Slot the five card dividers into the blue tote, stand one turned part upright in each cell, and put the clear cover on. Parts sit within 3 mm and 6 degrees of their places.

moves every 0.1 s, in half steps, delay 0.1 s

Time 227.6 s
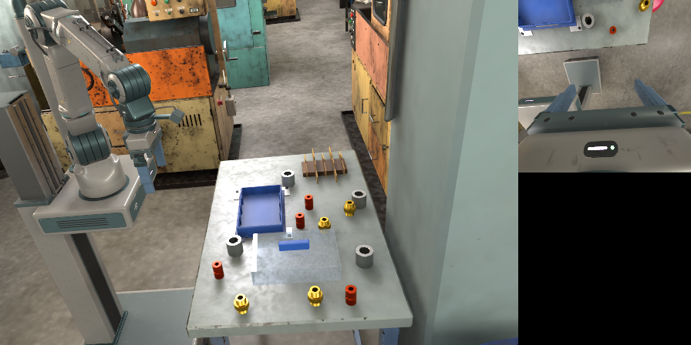C532 R425629462500600500498500400110e366545522

hold
B503500495
B509500481
B519499461
R502502498 B527499443
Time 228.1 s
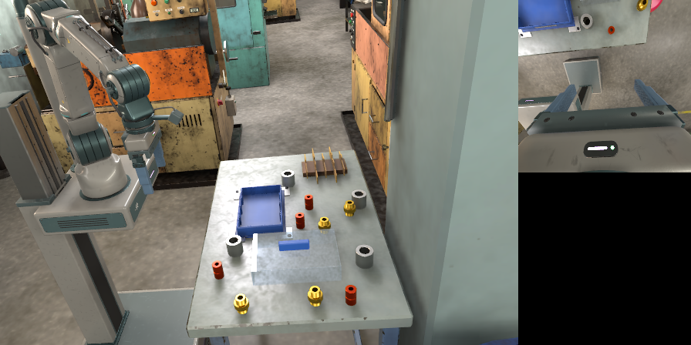C532 R425629460500600500496500400110e367545521

B532498433
R500500498 B532498433
B529498438
B523499453
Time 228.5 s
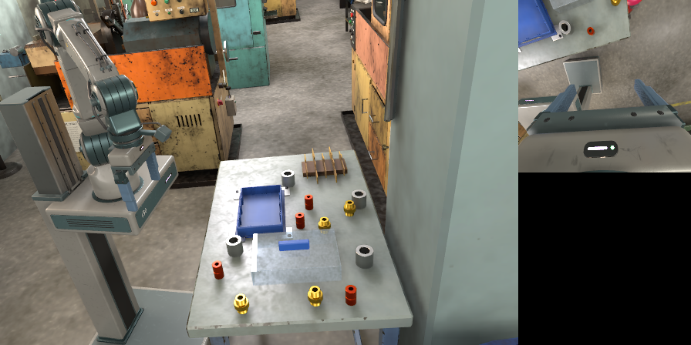C532 R422629444500600500478500403110e375545515

B515499471
B508500493
R500500502 B510500516
B521501538
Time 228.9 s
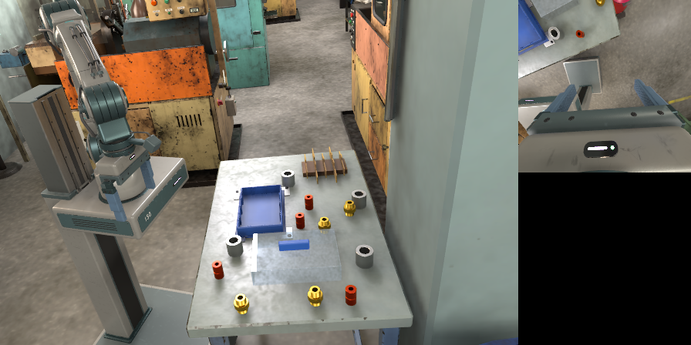C532 R420629438500600500471500404110e379545511

R508500503 B533501555
B540502562
B538502558
B529501546
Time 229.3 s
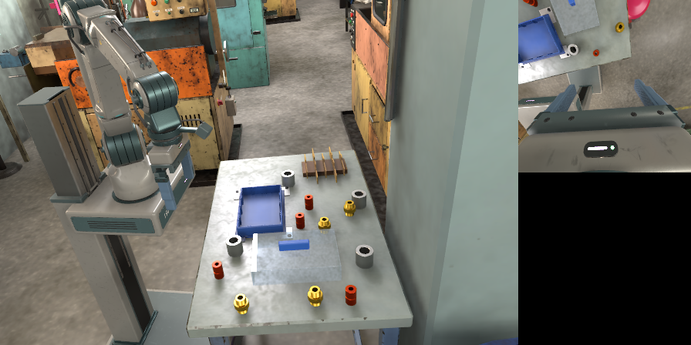C532 R447629445500600500485500401110e393545512

B515500524
R494500497
hold
R496500498
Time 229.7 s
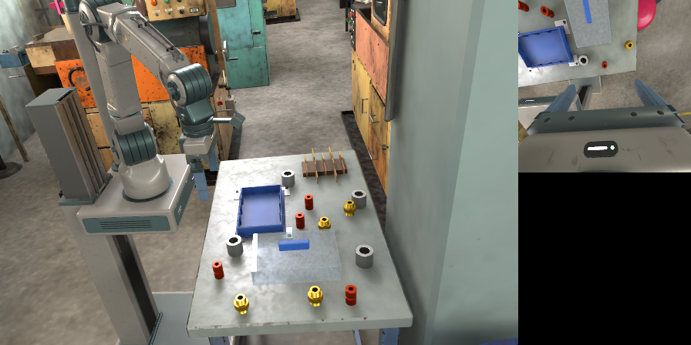C532 R458629449500600500492500400110e403545513

hold
hold
hold
R504502504500504500460
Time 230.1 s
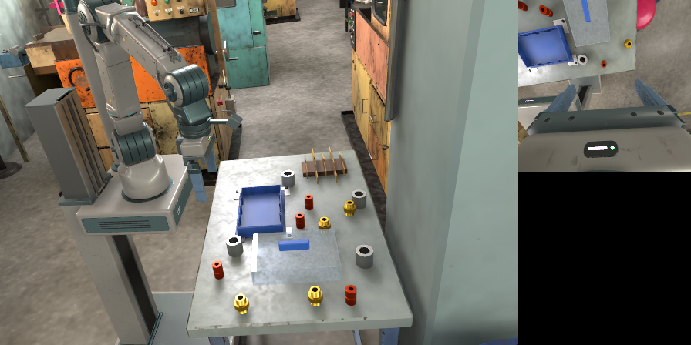C532 R457629449500600500491500400110e402545513

R509506513500510500460
R520514533500522500460
R532522552500530500460
R546530572500536500461
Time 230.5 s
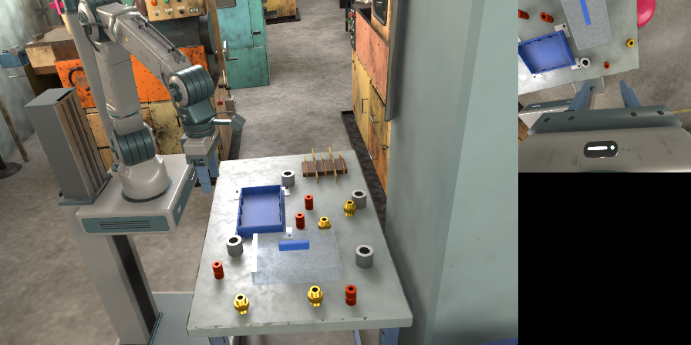C532 R460631453500600500481500402041e403545514

R553536585500538500500
R556538589500538500500
R558538591500536500500
R558540591500534500500
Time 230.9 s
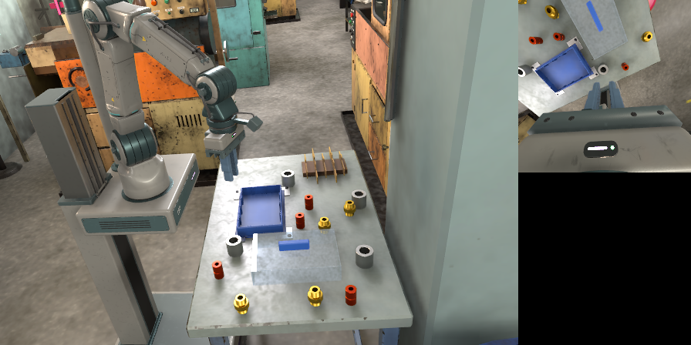C532 R470638470500600500457500410017e404545517

R558540591500532500500
R556540591500532500500
R558538591502532498500
R558538591502532498500
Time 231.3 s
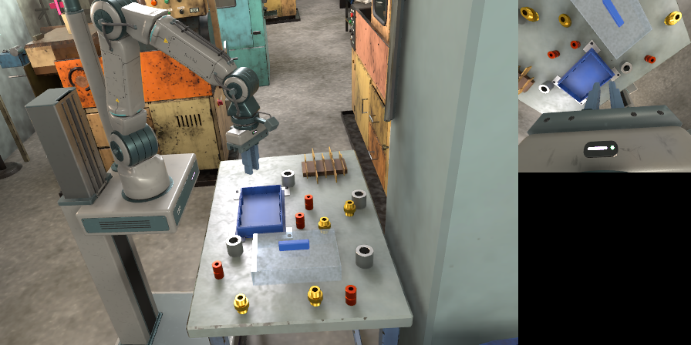C532 R483647491500600500435500424017e411546517

R558538591500532500500
R558540593500532500500
R558540593500532498500
R558540591500530498500
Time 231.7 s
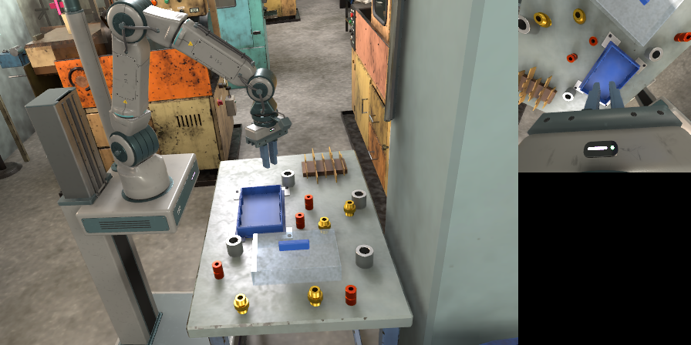C532 R493654507500600500422500438017e418548517

R558538589500530500500e564524501
R558538589500532500500
R558540591500532500500
R556540593500532498500
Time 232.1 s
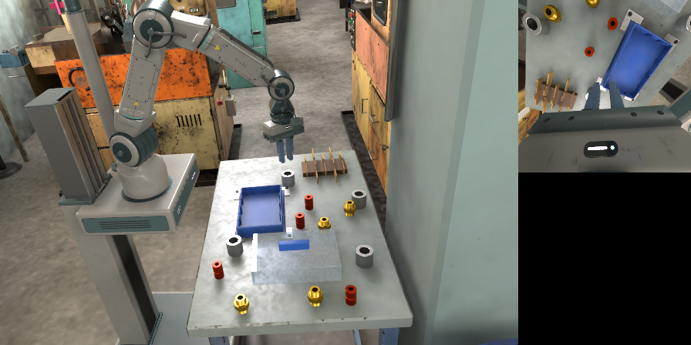C532 R505662525499600500410499456017e431552517

R558540591500532498500
R558538591500534498500
R558540589500536500500
R556542589500536500500
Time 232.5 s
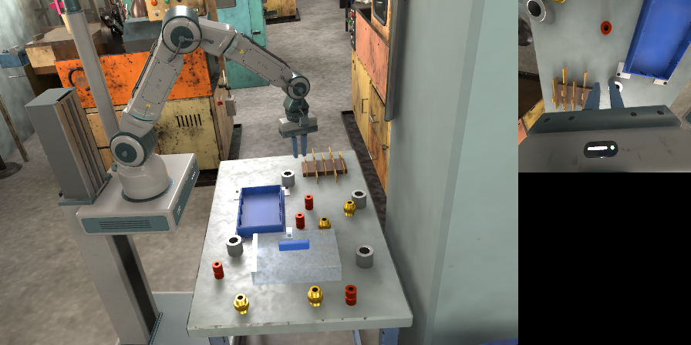C532 R516670544500600500403499477017e445560524

R553546585500534498500
R544546572500528498500
R534544556500520498500e543542529
R522536533e530532516
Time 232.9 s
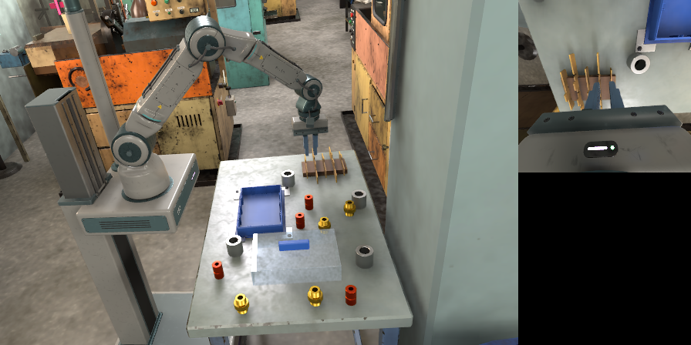C532 R526679560499600500400499499017e457569535

R512528516502504498500
R504518504
hold
R500504500
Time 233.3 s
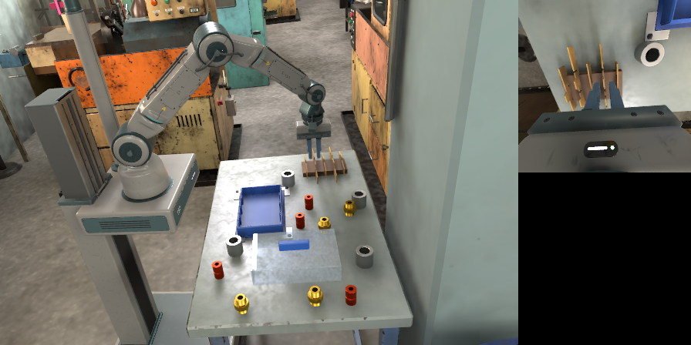C532 R528684564500600500400500502017e462574537

hold
R500500500
hold
hold
hold
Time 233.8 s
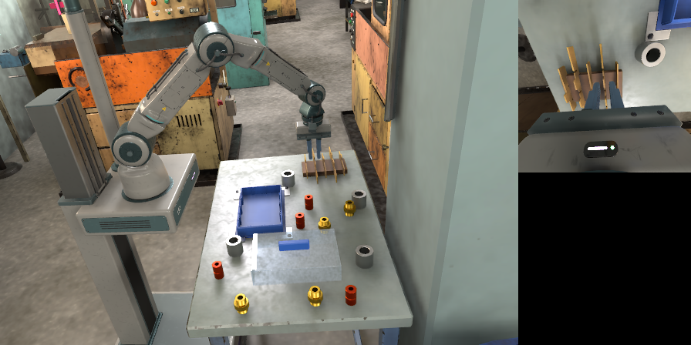C532 R528685564500600500400500502017e462574537

R502508504
R501516508
R501530508
R502538504
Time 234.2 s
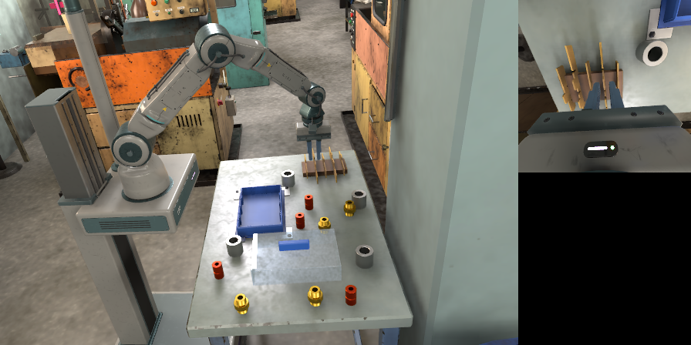C532 R528687565500600500400500502017e463575537

R500542500
R500538498
R500526498
R500514500
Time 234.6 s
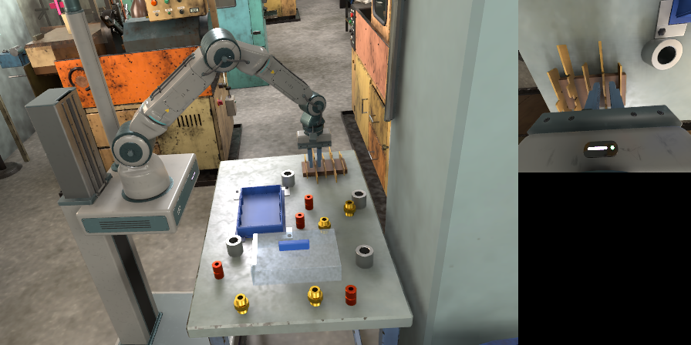C532 R528695565500600500400500502017e466579539

hold
R500500500
R500500500500500500484
hold
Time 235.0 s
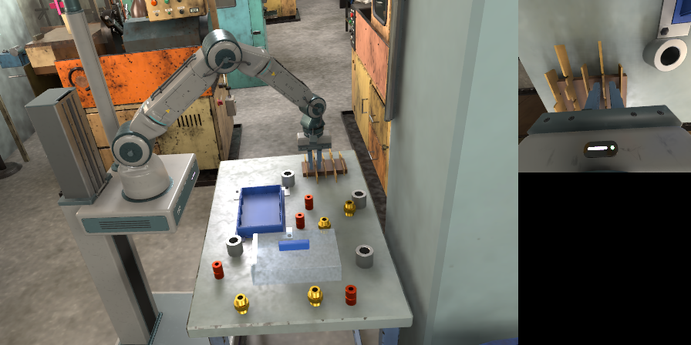C532 R528696565500600500400500502017e466580539

hold
hold
R498496500
R498480500
R498460498
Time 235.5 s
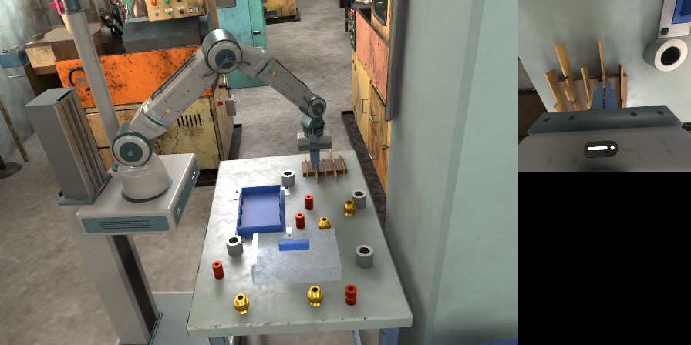C532 R528696565500600500400500503002e466580539

R491438491500500500500
R478432479
R458446459
R437470438e450448462
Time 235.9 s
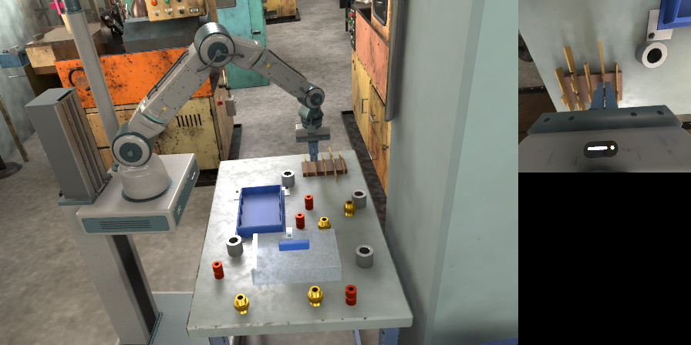C532 R527685563500600500400500502002e461573537

R424488423498500502500e449452458
R419496418
R419500420
R419502420
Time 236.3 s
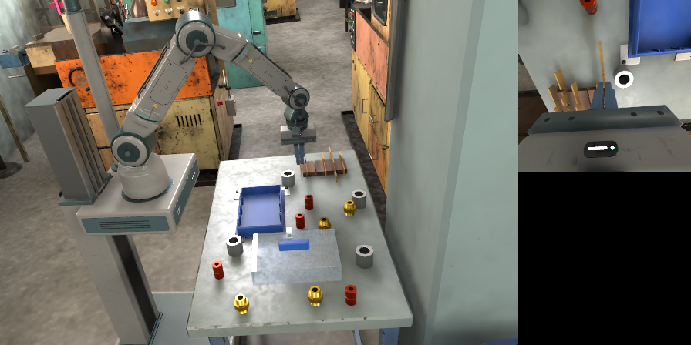C532 R513681549500600499400500502002e451563530

R419500420
R417500420
R417500420498500500500
R419500420
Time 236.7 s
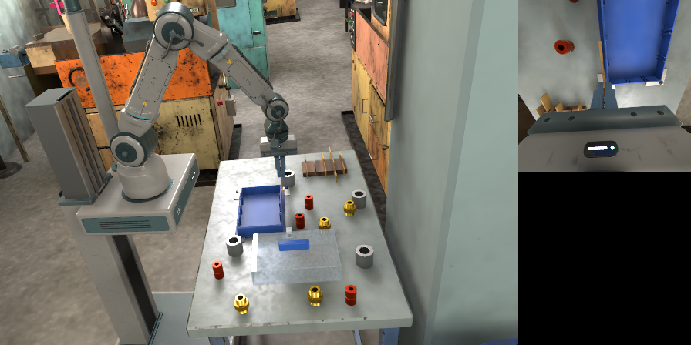C532 R496681533500600499400500502002e440556524

R421500420
R422502422498500502500
R431508432
R446514447
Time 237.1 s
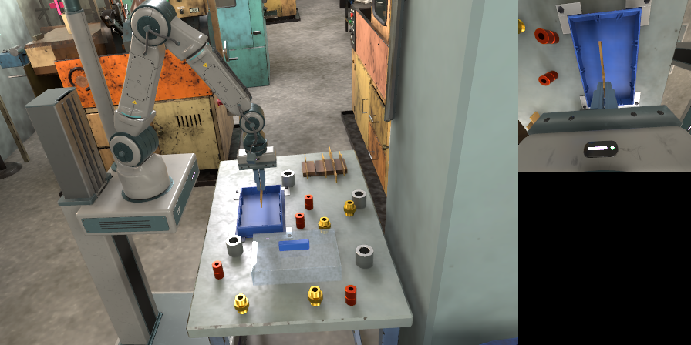C532 R480682517500600498400501502002e429551519

R466520466
R482520482
R493514493
R496508498
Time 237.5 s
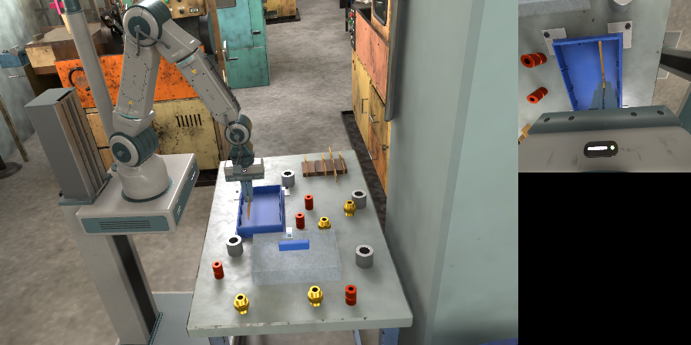C532 R473685509500600498400500502002e427551516

R500504500
hold
hold
hold
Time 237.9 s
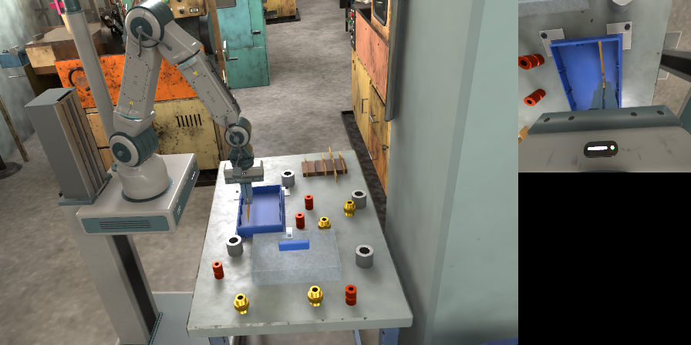C532 R472686509500600498400500502002e428552516

R500502500
R502504498
R502504498
R502502500
hold
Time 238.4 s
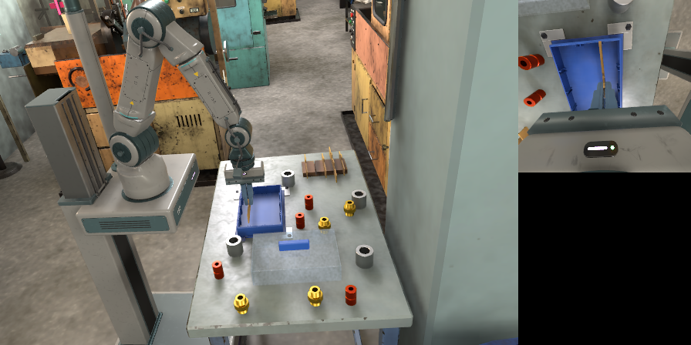C532 R473687508500600498400500502002e429552516

hold
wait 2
R498502500
R498506500
R498508500
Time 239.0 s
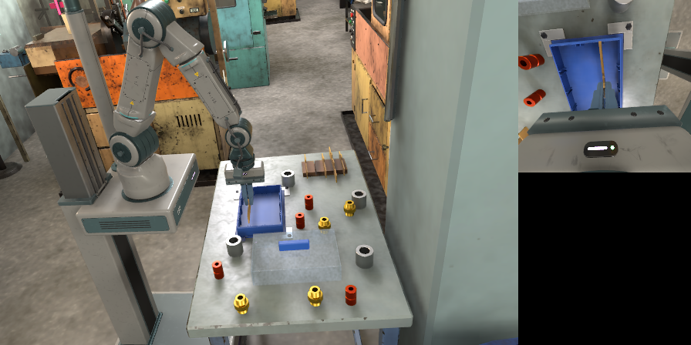C532 R473687509500600498400500502002e429552516

R500510500
R500510504
R500510504
R500510502
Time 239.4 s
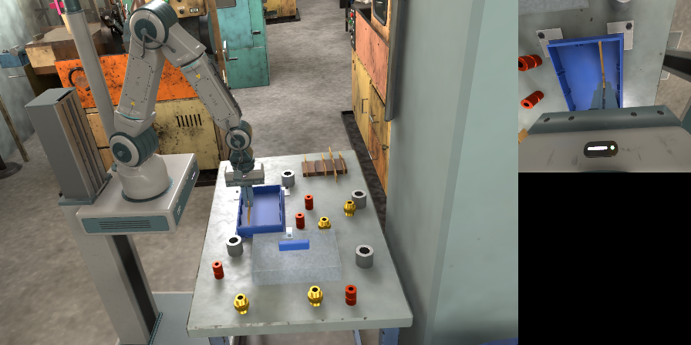C532 R472689509500600498400500502002e431553515

R500510500502500500500
R500512498504500500500e507508479
R500512498504500498500
R500512498
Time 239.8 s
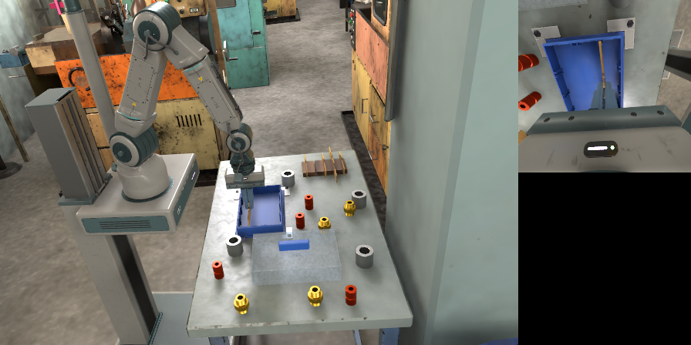C532 R472692509500600499400500502002e433554512

R500512500
R500512500
R500512498
R500512500
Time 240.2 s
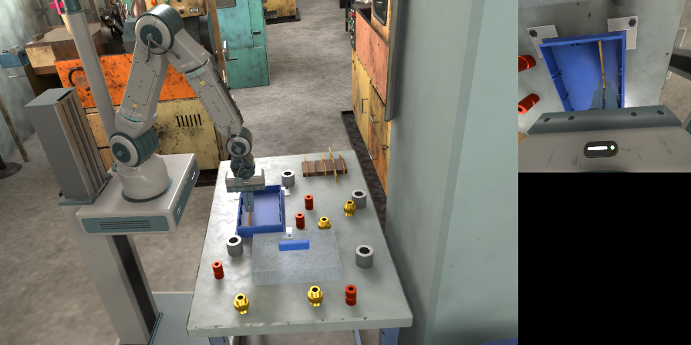C532 R472694509501600500400501502002e435555512

R500510500
R500508500
R500506500
hold
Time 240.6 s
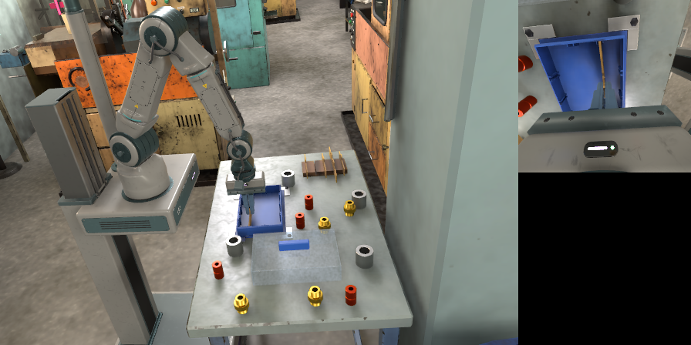C532 R472696509501600500400501502002e437557511

hold
hold
R500502500498500502514
hold
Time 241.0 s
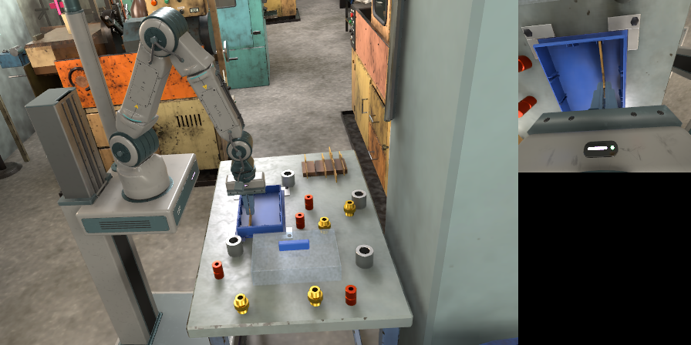C532 R472696509501600500400501502005e437557511

hold
hold
R498496498
R500482500
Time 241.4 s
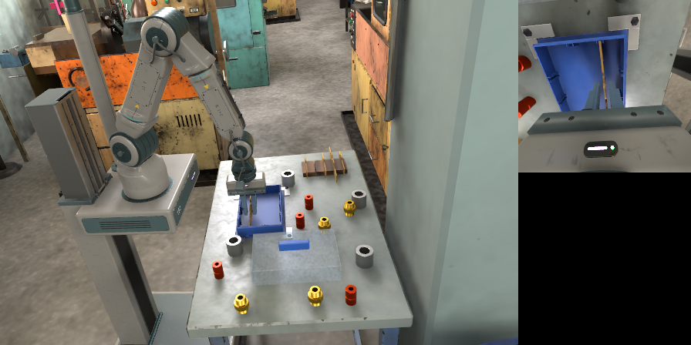C532 R472696509500600500400500502016e437557512

R500462500
R506444503
R513436510
R537448528
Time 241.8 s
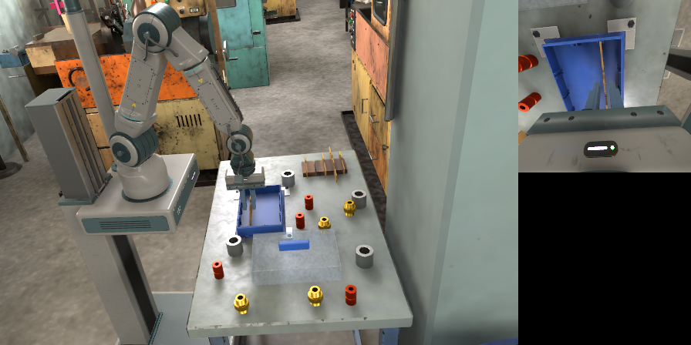C532 R473688509500600499400500502016e429552514

R563466550
R583486564
R591494569
R593498569
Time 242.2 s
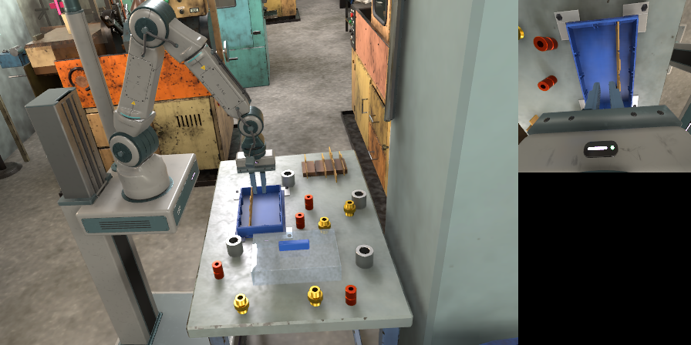C532 R483682517500600499400500502016e431553518

R592498571e556528517
R592498571
R593496569
R593498569
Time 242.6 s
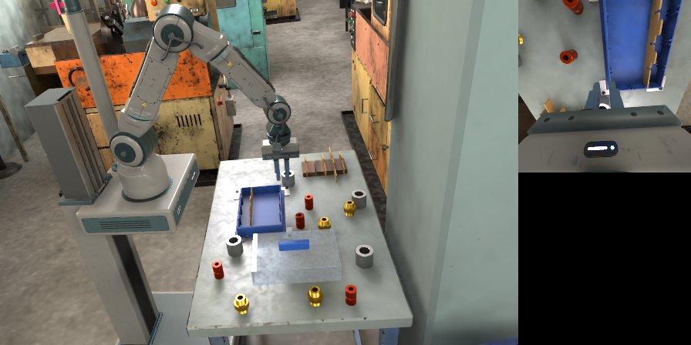C532 R502681532499600500400499502016e443558522

R592498571
R592498571
R593496569500502498500
R591498569
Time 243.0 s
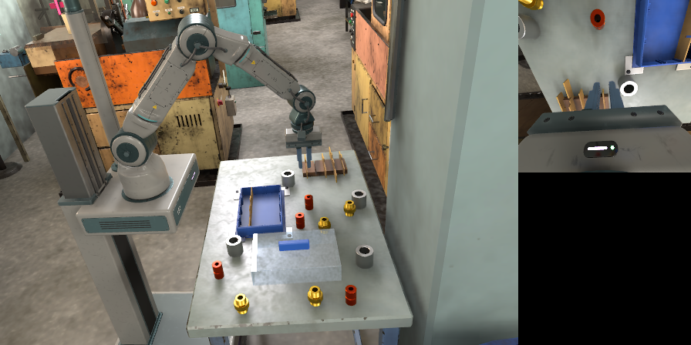C532 R520681546499600500400499502016e455567528

R589498569
R580504560
R565510548e544556521
R543518531
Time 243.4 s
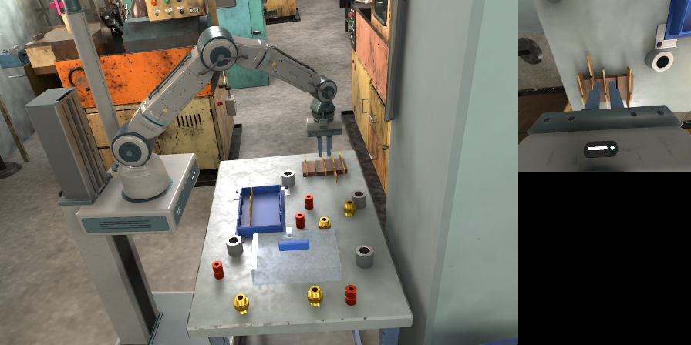C532 R538681560500600500400500503016e465578536

R524520517
R509516507
R502508502
hold
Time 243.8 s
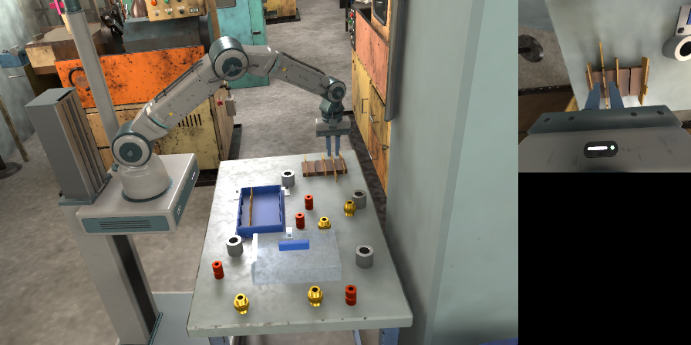C532 R544684564500600500400500503016e470585538

hold
R500500500
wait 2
R500508500
R500518500
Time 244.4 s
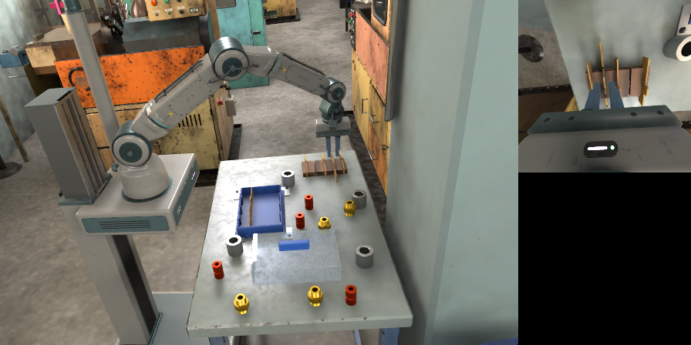C532 R544685564500600500400500503016e470585538

R502532502
R502540502500498500500
R500542500
R498536498
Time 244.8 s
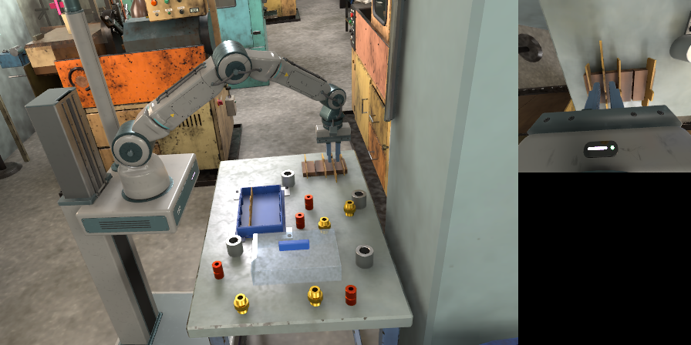C532 R544691565500600500400500503016e472588539

R498524498
R500512500
hold
R500502500
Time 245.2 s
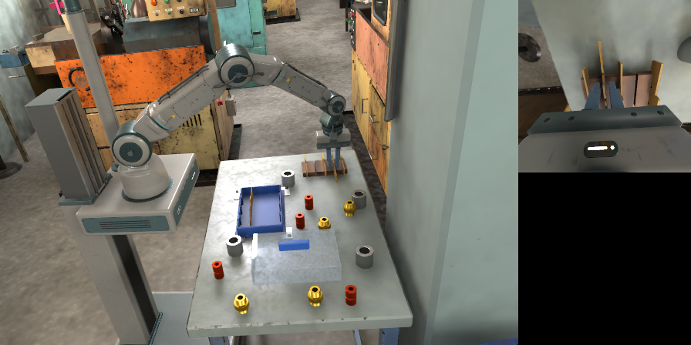C532 R544696565500600500400500502016e474591539

R500500498500500500484
hold
hold
R500500500
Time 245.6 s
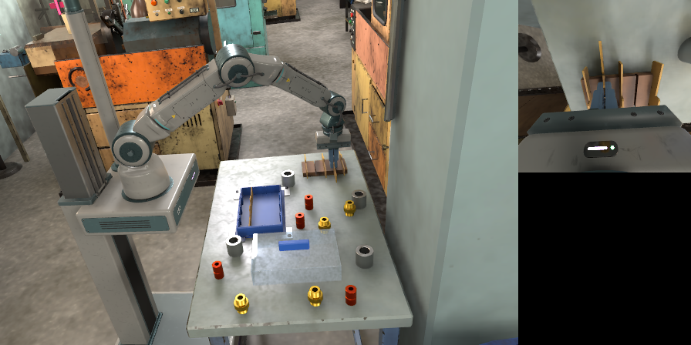C532 R544696564500600500400500502002e474591539

R500496500
R500480500
R498458500
R489438491
R476432479
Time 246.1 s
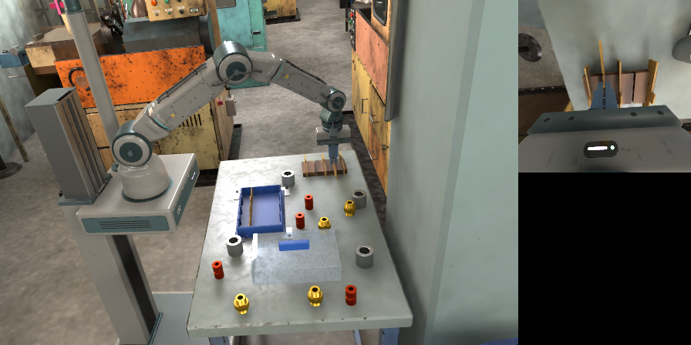C532 R544691564500600500400500502002e472589539

R453446456
R431470438
R416490424
R413498421e447442454
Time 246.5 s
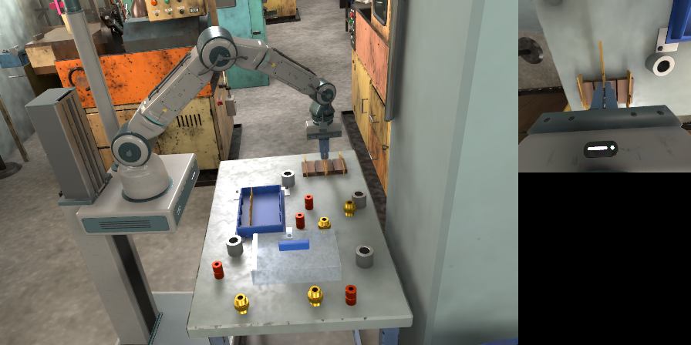C532 R533682555501600500400501502002e464577534

R413500421e447450456
R413500421498500502500e446454461
R413500421
R413500421
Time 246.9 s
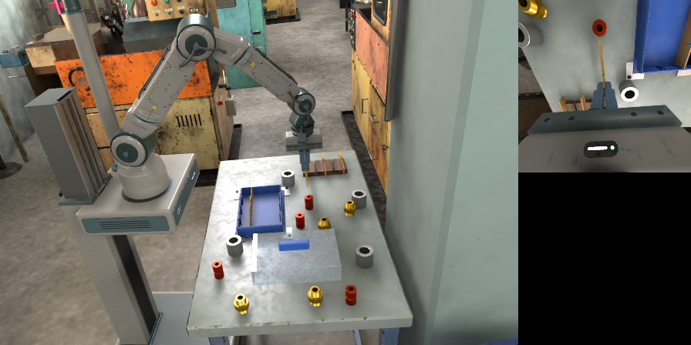C532 R516682539500600499400500502002e453566525

R413500419
R413500419
R413500421
R414502424
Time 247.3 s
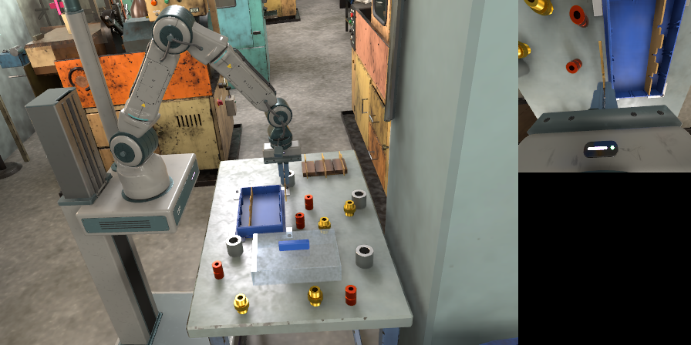C532 R499682523500600499400500502002e442558519

R425506433498500500500
R440514447
R462518465
R478522479
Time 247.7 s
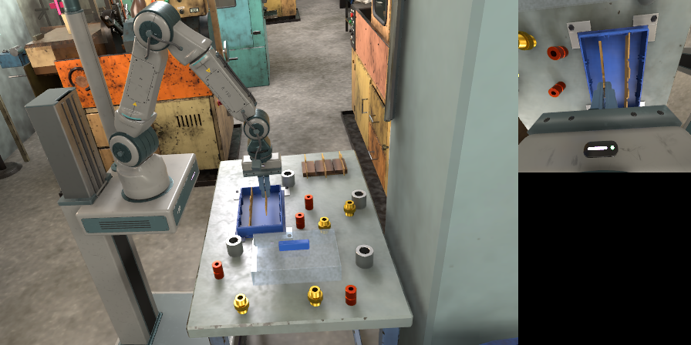C532 R484684509501600498400501502002e433554515

R493516491
R496510498
hold
hold
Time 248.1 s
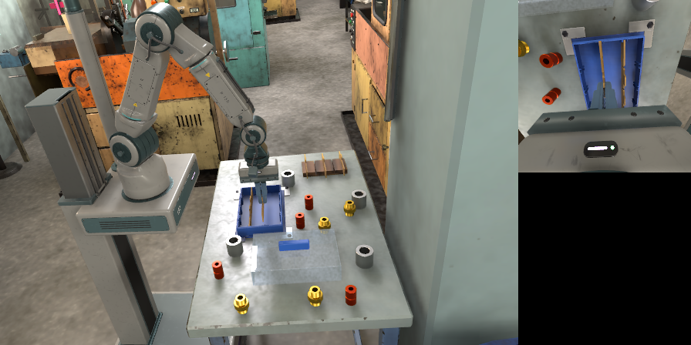C532 R483686508500600498400500502002e434554514

hold
R500502502
R500506502
hold
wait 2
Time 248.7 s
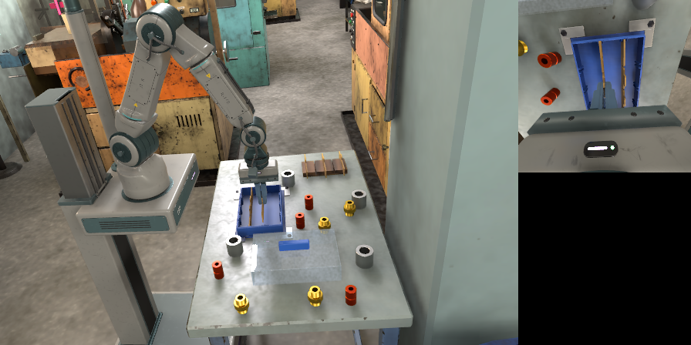C532 R483687508500600498400501502002e435555514

hold
R500502500
R502504500
R502506500
R500508500
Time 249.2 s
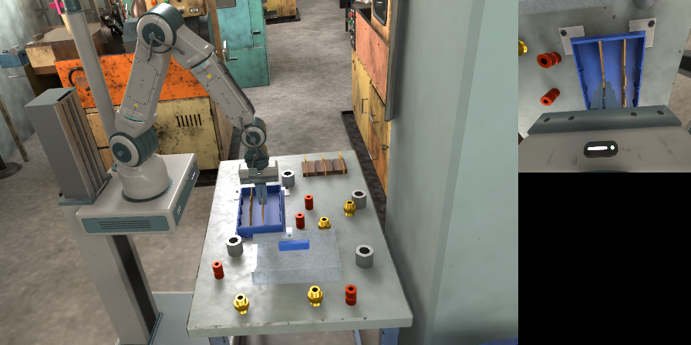C532 R483688508501600498400501502002e435555514

R500510502
R500510504
R502510504
R500510500502502500500
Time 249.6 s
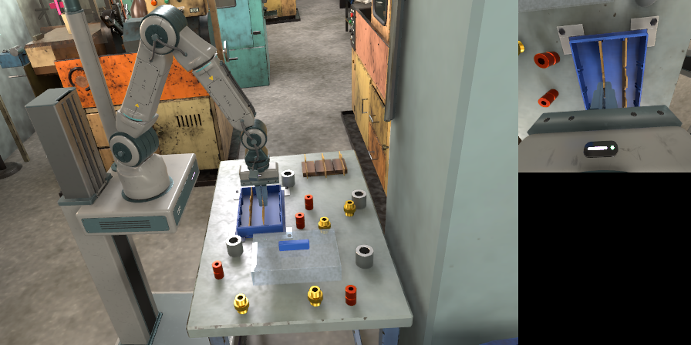C532 R483690509500600498400500502002e437556514

R500512498
R500512496504500500500
R500512498
R498512500
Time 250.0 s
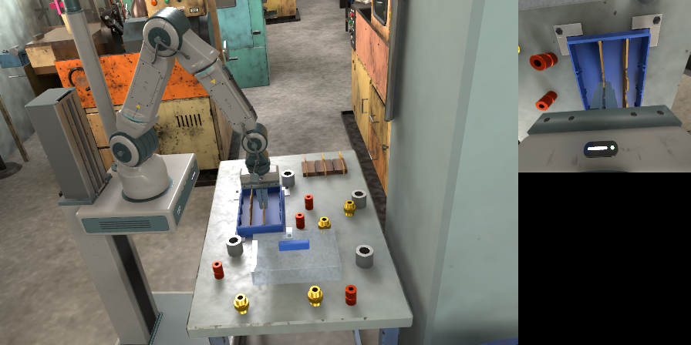C532 R483692509500600500400500503002e438557512

R498512500
R500512500
R500512500
R500512500
